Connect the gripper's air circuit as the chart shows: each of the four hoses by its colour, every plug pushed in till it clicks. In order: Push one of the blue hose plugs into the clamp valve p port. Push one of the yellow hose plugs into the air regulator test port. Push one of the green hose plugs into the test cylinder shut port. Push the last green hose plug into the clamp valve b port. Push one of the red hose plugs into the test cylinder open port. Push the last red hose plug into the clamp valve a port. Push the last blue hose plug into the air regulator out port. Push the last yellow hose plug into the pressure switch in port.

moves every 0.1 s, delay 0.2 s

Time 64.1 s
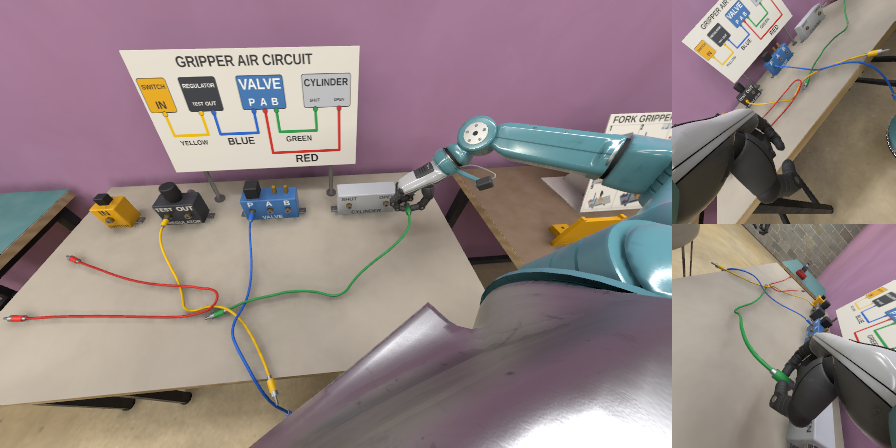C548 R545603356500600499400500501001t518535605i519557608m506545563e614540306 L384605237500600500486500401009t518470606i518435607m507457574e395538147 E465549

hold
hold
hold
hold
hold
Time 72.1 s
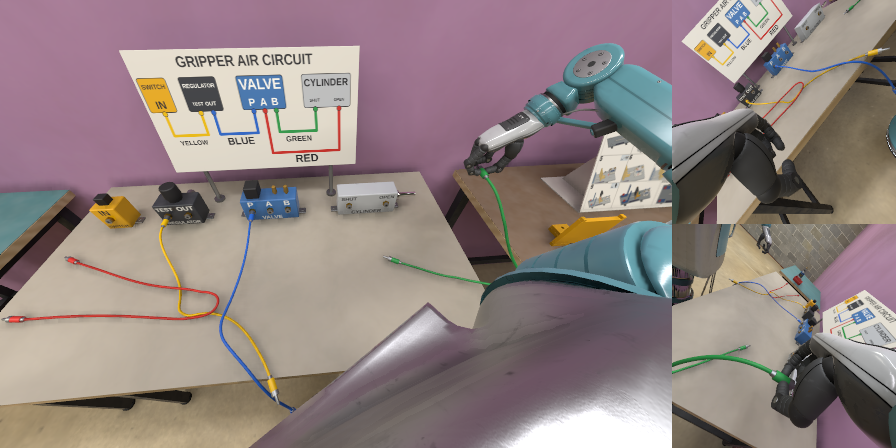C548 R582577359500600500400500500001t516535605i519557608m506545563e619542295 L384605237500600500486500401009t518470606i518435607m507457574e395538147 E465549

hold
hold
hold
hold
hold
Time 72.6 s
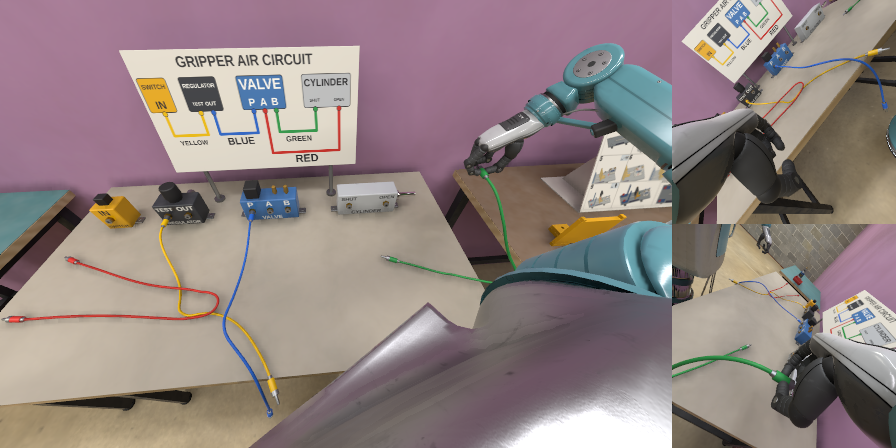C548 R582577359500600500400500500001t516535605i519557608m506545563e619542295 L384605237500600500486500401009t518470606i518435607m507457574e395538147 E465549

hold
hold
hold
hold
hold
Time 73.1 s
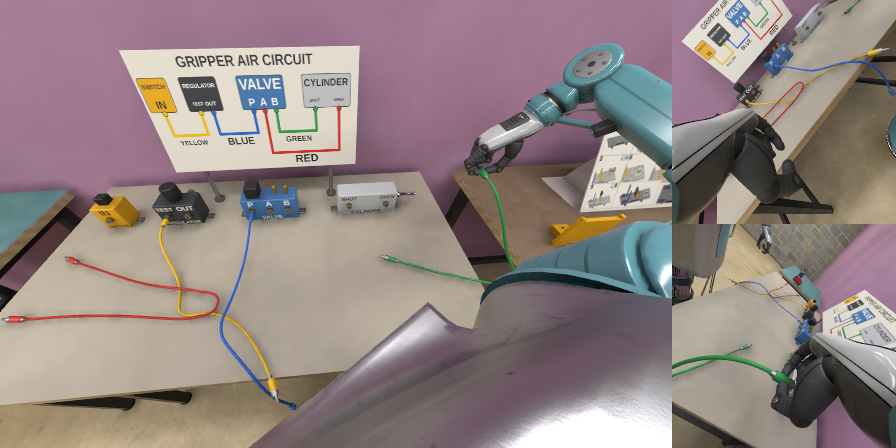C548 R582577359500600500400500500001t516535605i519557608m506545563e619542295 L384605237500600500486500401009t518470606i518435607m507457574e395538147 E465549

Rt504518489
hold
hold
hold
hold
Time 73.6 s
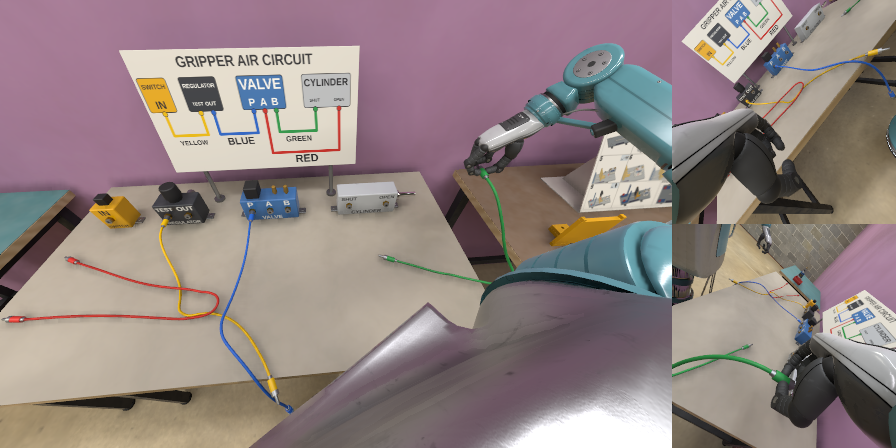C548 R582577359500600500400500500001t516535605i519557608m506545563e619542295 L384605237500600500486500401009t518470606i518435607m507457574e395538147 E465549

hold
hold
hold
hold
hold
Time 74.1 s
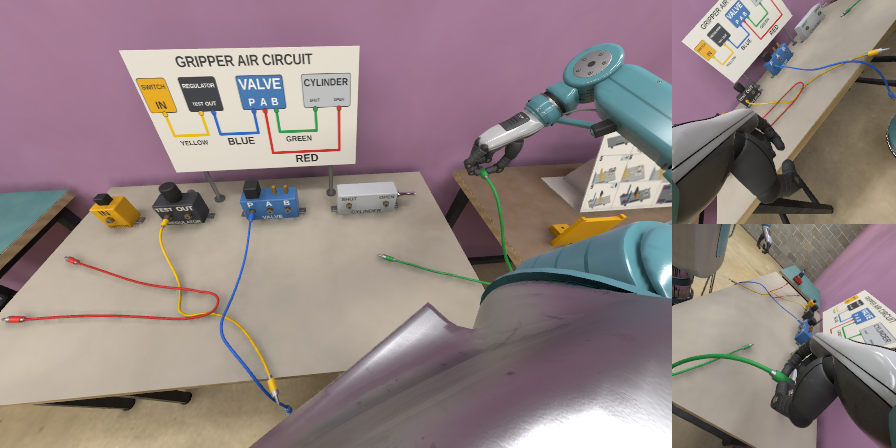C548 R582577359500600500400500500001t516535605i519557608m506545563e619542295 L384605237500600500486500401009t518470606i518435607m507457574e395538147 E465549

hold
hold
hold
hold
hold
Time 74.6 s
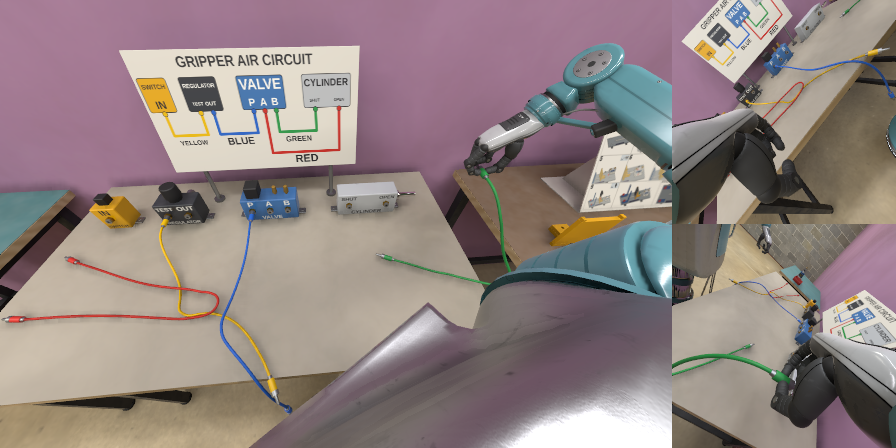C548 R582577359500600500400500500001t516535605i519557608m506545563e619542295 L384605237500600500486500401009t518470606i518435607m507457574e395538147 E465549

hold
hold
hold
hold
hold
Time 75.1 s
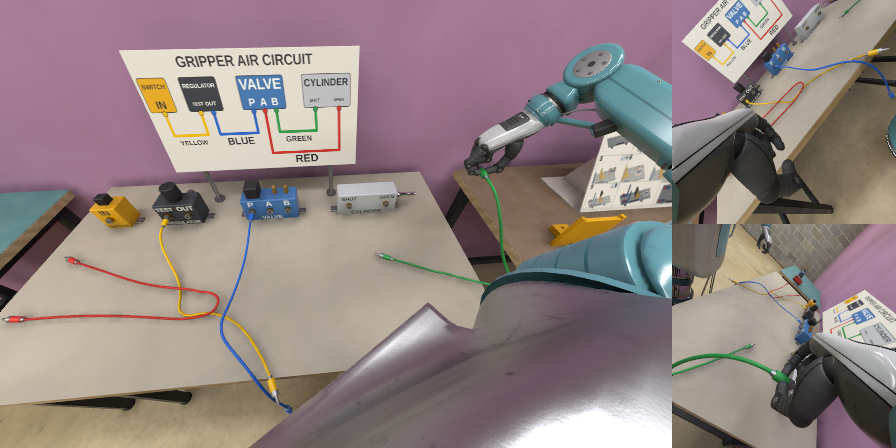C548 R582577359500600500400500500001t516535605i519557608m506545563e619542295 L384605237500600500486500401009t518470606i518435607m507457574e395538147 E465549

hold
hold
Rt505519489
hold
hold
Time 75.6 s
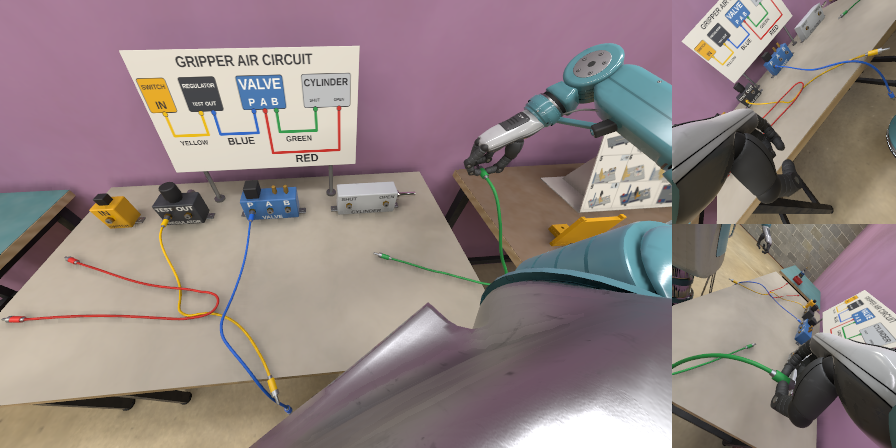C548 R582577359500600500400500500001t517535605i519557608m506545563e619542295 L384605237500600500486500401009t518470606i518435607m507457574e395538147 E465549

hold
hold
R490502499
R479504497
R467505495500499500500
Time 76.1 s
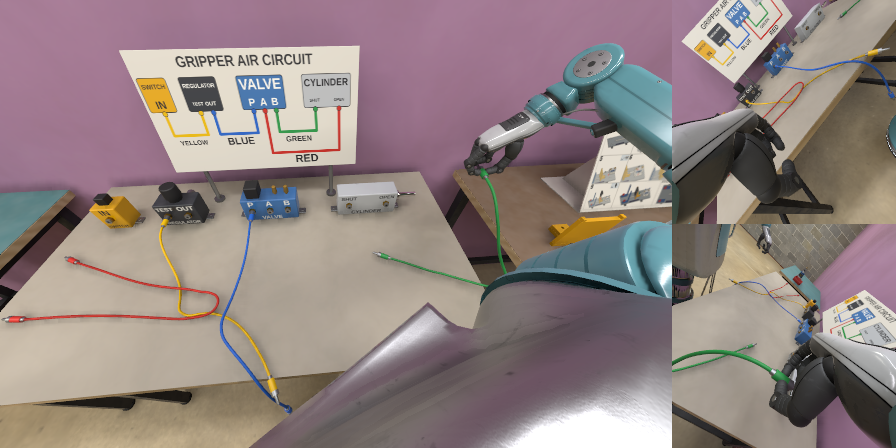C548 R580577359500600500400500500001t518535606i519557608m506545563e619542295 L384605237500600500486500401009t518470606i518435607m507457574e395538147 E465549

R458507494500498501500
R452508493500498501500
R451508492
R451508492500498500500
R450508492
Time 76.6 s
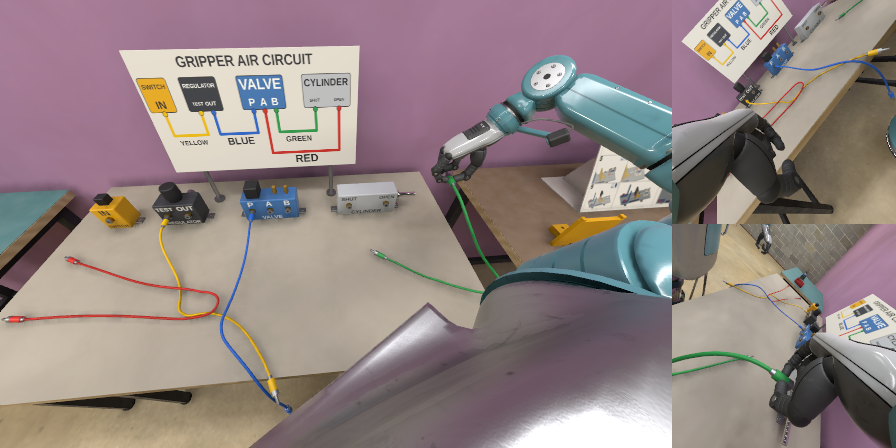C548 R559581356500600500400500498001t518535606i519557608m506545563e617541299 L384605237500600500486500401009t518470606i518435607m507457574e395538147 E465549

R451509493500498501500
R451511493
R452514493500498501500
R454517493
R457522494500499501500
